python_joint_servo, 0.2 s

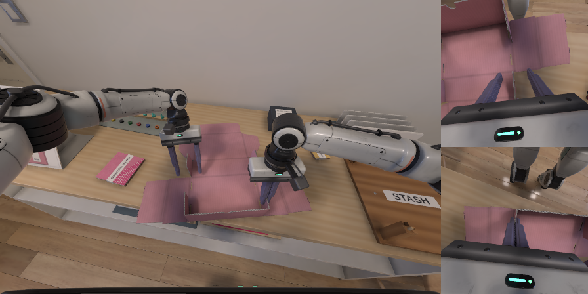R joints 69 39 -82 114 80 -94 72, 357 -138 55, -13 0 -99, -3 100 0, 2. L joints 87 16 -111 59 118 -83 42, 478 118 31, -38 -9 -92, -11 99 -5, 70. Torso joints 373. Base. Head 0 49. Camera 148 0 539, 66 0 -75, 0 -100 0
right.servo_j([1.196, 0.680, -1.423, 1.989, 1.396, -1.640, 1.263])
right.gripper.move(0.002)
left.servo_j([1.512, 0.288, -1.946, 1.028, 2.053, -1.456, 0.740])
left.gripper.move(0.070)
torso.move(0.373)
base.move(0.000, 0.000, 0.000)
head.move(0.001, 0.851)

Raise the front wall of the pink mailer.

right.servo_j([1.188, 0.666, -1.423, 1.953, 1.450, -1.663, 1.247])
right.gripper.move(0.000)
left.servo_j([1.525, 0.283, -1.968, 1.025, 2.036, -1.404, 0.725])
torso.move(0.371)
head.move(-0.001, 0.850)
